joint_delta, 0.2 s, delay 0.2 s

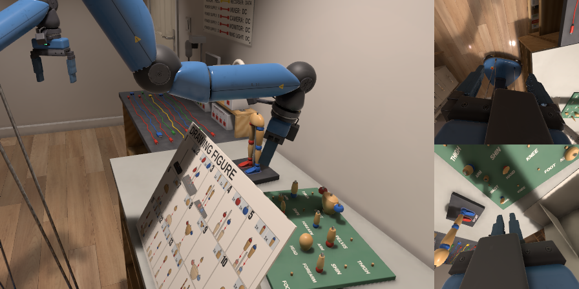R joints 75 22 70 9 -104 34, 230 -633 938, 9 24 -97, -95 30 -1, 15. L joints -25 23 93 0 -115 25, 512 13 1061, 0 0 -100, 0 -100 0, 94. Torso joints 840. Base. Camera -553 -503 1325, 91 0 -41, 1 -100 3

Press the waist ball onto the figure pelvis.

R591496433440546253500 B500500500
